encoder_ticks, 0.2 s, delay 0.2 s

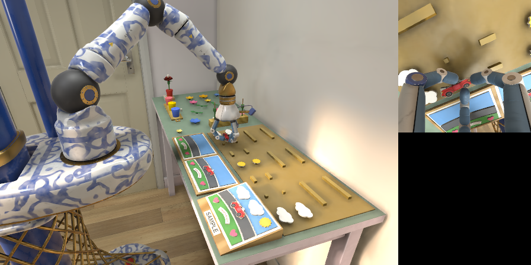R joints -42 51 -36 99 33 42 135, 527 106 24, 0 -10 -99, -81 -58 6, 24, tips 0 -21 132, 17 10 132, -17 10 132. Torso joints 528. Base. Camera 191 -660 470, 25 86 -44, 96 -29 -3
1576,2632,1642,3171,2422,2531,3589,24,0,-21,132,17,10,132,-17,10,132,528,0,0,2048

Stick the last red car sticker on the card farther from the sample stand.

1542,2608,1646,3221,2410,2507,3574,25,0,-21,133,17,10,132,-17,10,132,528,0,0,2048
